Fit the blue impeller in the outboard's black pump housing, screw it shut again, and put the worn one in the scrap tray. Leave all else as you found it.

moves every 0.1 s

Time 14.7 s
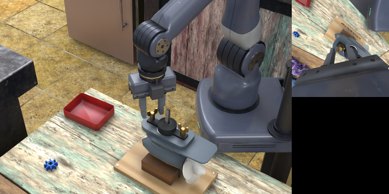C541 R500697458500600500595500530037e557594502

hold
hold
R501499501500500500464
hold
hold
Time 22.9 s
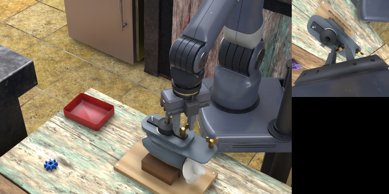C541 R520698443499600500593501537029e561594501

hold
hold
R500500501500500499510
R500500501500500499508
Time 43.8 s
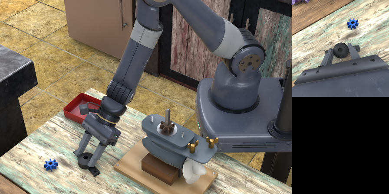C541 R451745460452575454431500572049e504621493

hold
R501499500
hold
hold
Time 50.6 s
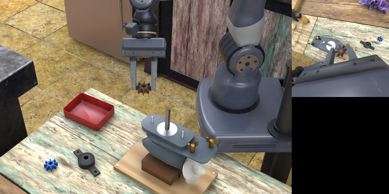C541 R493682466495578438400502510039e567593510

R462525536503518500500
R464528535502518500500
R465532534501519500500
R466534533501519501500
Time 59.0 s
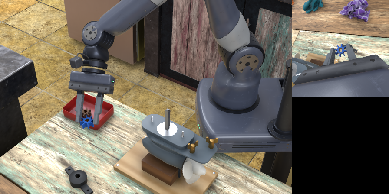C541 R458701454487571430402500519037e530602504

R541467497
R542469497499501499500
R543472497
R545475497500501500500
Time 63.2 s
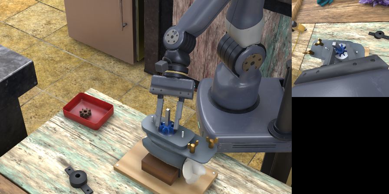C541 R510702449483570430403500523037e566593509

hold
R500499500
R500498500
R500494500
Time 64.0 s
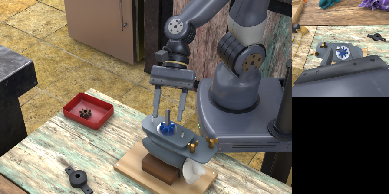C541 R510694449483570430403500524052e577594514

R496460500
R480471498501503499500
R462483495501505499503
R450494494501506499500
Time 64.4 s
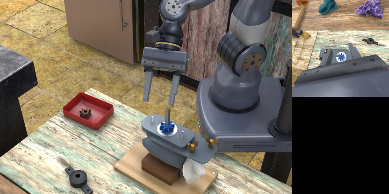C541 R504680449481571432404500527053e579594515

R447501494501507499500
R448509494501508500500
R450516495501509500504
R456525496501509500500
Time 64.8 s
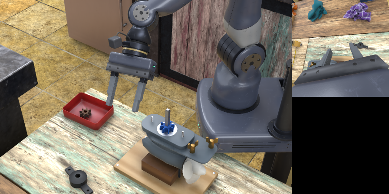C541 R479682446475572436408501538059e560594507

R460533496501509500500
R465539497501508501500
R469543497501508501503
R473545498501508501500
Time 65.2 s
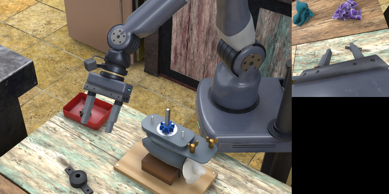C541 R463698444467573440413501549062e540598500

R476546499501508500500
R478547499500508500500
R478547499500508501500
R480546499500507501500
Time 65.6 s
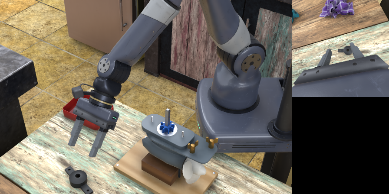C541 R453716443461573444418501558062e522607493

R483545499500506501503
R489543500500504501500
R495539501
R498531501
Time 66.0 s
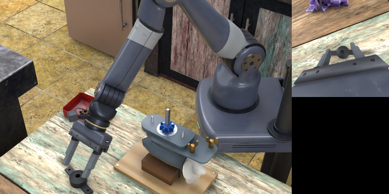C541 R447738443457573447422500563065e507620487

R500524501500501500500
R501514501
R501506501
hold
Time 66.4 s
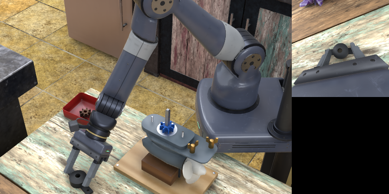C541 R447745443457573448423500564065e503625485

hold
R501499501
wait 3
R501499500500499501460
R501499500500499501460
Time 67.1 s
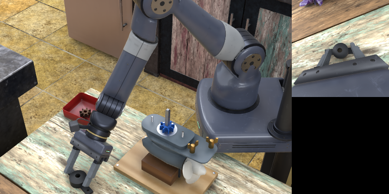C541 R447745443457573447423500563065e503625485

R501499500500500500460
R501499501
R501499501499500500460
R501499501499500500460
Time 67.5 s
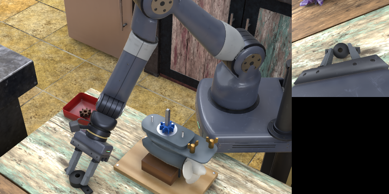C541 R447745443457573447422500563049e503625485

R501499501500500500490
R501499501500500500490
R501498500500500500490
R500492500
R500484501
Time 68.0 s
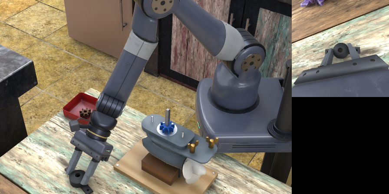C541 R447744443457573447423500563049e504624485

R502471501
R504459501
R509452501500498500500
R514449502500497500500
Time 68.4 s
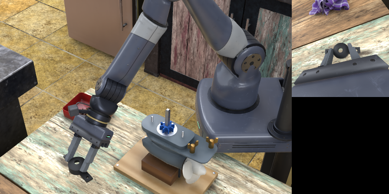C541 R448731443457573447422500563049e514613489

R520449503500497499500
R523450503500496499500
R525450503500496499500
R525450503500496500500
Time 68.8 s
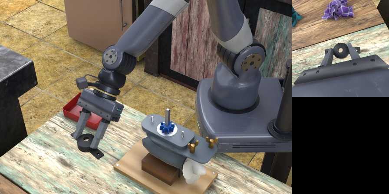C541 R458706444460573445419500558049e534601496

R527451504500495500500
R529453504500495499500
R534456504500495499500
R539461504500495500500
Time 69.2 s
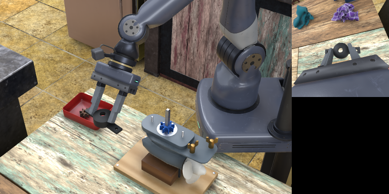C541 R470686445464574443415500553049e555594505

R545468506500495500500
R549477507500495500500
R553487506499495500500
R554496506499495499500
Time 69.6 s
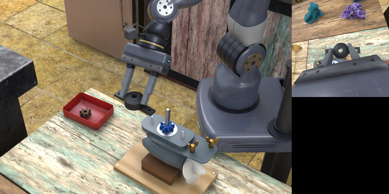C541 R491676448468573440412499547049e578594515

R550504506500496499500
R543511506500497500500
R526518504
R510523501
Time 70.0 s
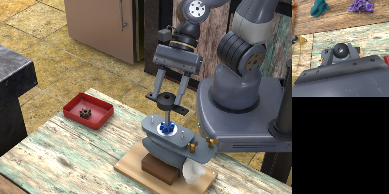C541 R509680450470573438410499543049e590597524

R501520500500499499500
R500513501
R500506501
hold
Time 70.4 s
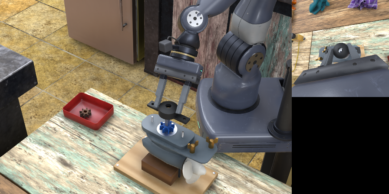C541 R510686449471573438409500542049e586596521

hold
hold
R499501501
R499503500500500499500
R500507500
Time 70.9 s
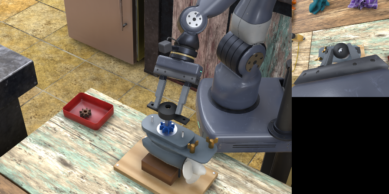C541 R510687449471573438409500542049e585596521

R500511500
R500517501
R499521501
R499519501
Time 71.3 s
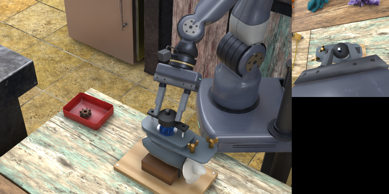C541 R509694449472573438409501542049e580594517

R500515501501500500500
R501512501501500499500
R501514501501500499500
R501518501503500499500
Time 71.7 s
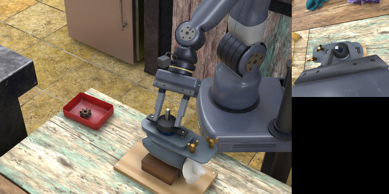C541 R509698449472573438409501542049e575594515

R501521501504500498500
R501520501
R501517502
R501516502
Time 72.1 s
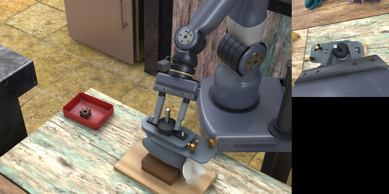C541 R509701449472573438409500542049e572593513

hold
hold
R500508501502500499500
R500502501500500500512
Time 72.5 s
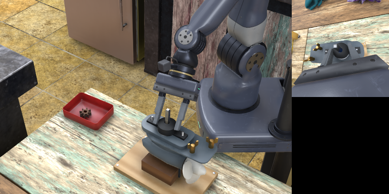C541 R509701449471573438409500542049e573594513

R500501501
hold
hold
R499499501
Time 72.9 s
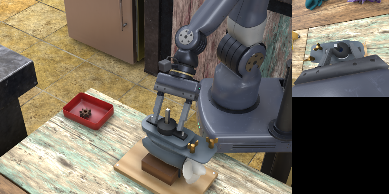C541 R510701449471573438409500542060e573594513

R499494500
R499487500501499500500
R501478500504495502500
R501470501508492504500
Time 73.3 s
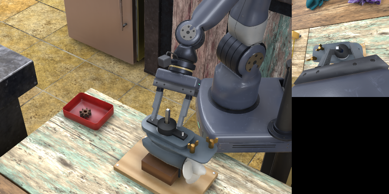C541 R510695449472574439408498539061e578594517

R501467502511489505500
R501469502512488505497
R504477498512488505500
R506486494512487504496
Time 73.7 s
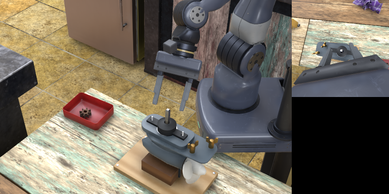C541 R510683449475581447404487524058e586596523

R508493492512487504500
R509497490512487504500
R511499488511486503500
R511501487511486502494
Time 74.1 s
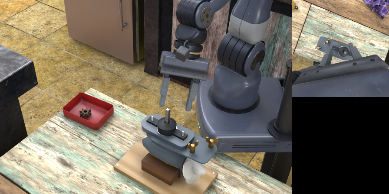C541 R515680444481589459402478499055e580595523

R511501487510486502500
R511501487510485502500
R511502488510485501500
R511503489510485500495
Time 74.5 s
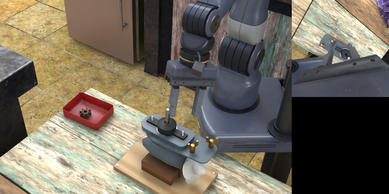C541 R519681438486594470406478474049e574594519

R510505490510485500500
R509506491509485500500
R508508492509485499500
R508511494509485498500
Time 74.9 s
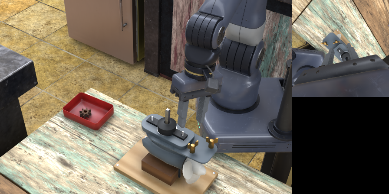C541 R523684434491598482414484451044e568593511

R506516497509485498500
R503520499508485498497
R502523501508485498500
R501522502507486498500
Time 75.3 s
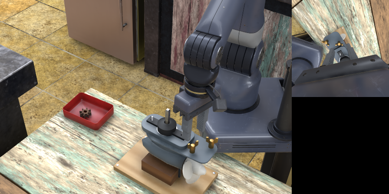C541 R525691433497600493426493433041e563594501

R501517503505489498500
R501511502503490498500
R500505502502474499500
R500501501500455500500
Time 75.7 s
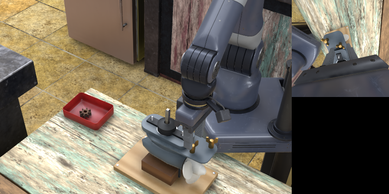C541 R525698433500600500448500415041e560595496

R500499501499447500500
R500499501499445500500
R500500501500444500500
R500500501500444499500
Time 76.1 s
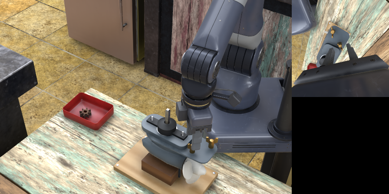C541 R525698433500600500516500401041e560595496

R500499501500444499500
R500499501499444500500
R500500501499444500500
R500500501500445500500
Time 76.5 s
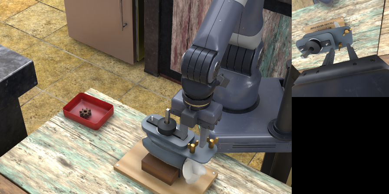C541 R525698433500600500589500455041e560595496

R500499501500445500500
R500499501499446499500
R500500501499455499500
R500501501500468500500
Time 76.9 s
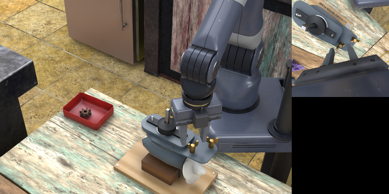C541 R525698433500600500596500529041e560595496

R500506501500483500500
R500511501
R500512502500499500500
R500509501
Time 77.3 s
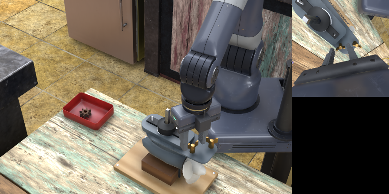C541 R525702433500600500590500543041e559595494

R500505501
hold
hold
hold
R500499501500500500460
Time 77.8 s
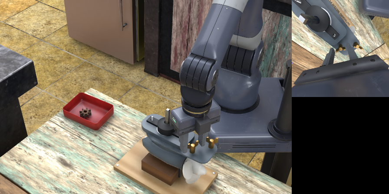C541 R525703433500600500590500544041e558595493

hold
hold
hold
hold
hold
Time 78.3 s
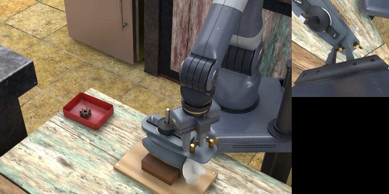C541 R525703433500600500590500544029e558595493

R500496501500498500500
R500489501500493500500
R499477503499488500500
R496465508499484500500
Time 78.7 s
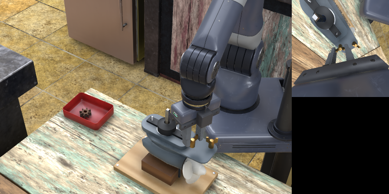C541 R525696434500600500584500555029e560595496

R492470517500482500500
R486489527500481500500
R486505526500482500500
R492510514500486500500
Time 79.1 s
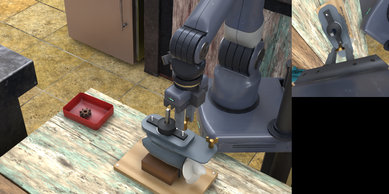C541 R520692443500600499566500575029e563594504

R498508504500480500500
R500504501500465500500
R500501501500455500500
R500500500500452500500
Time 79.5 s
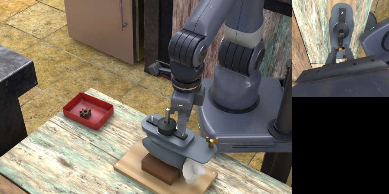C541 R520694444500600500519500598029e562594503

R501499500499457500500
R501499501499466500500
R500499502500479500500
R499500501500491500500
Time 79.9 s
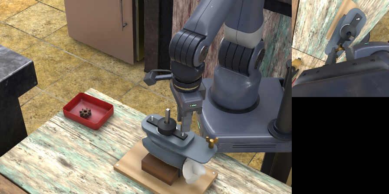C541 R520694444500600500476500597029e562594503

hold
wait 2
R500500501
R500501501
R500504501
